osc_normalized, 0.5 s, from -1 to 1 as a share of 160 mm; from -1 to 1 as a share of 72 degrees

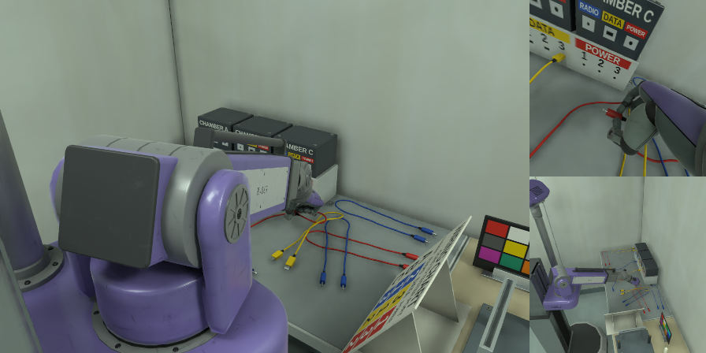R 610 301 800, -5 30 -95, 100 6 -3, 0, tips 18 36 104, 19 59 104, 7 33 73, -8 29 66, -17 31 59. Base. Camera -125 -337 1423, 62 63 -46, 71 -71 -2

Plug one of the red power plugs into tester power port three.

[0.061, 0.076, 0.119, 0.041, -0.013, -0.378, 0.99, 0.002, 0.016, -0.010, 0.002, -0.017, -0.011, 0.000, -0.001, -0.013, 0.001, 0.002, -0.012, 0.002, -0.001, -0.008, 0.000, 0.000, 0.000]
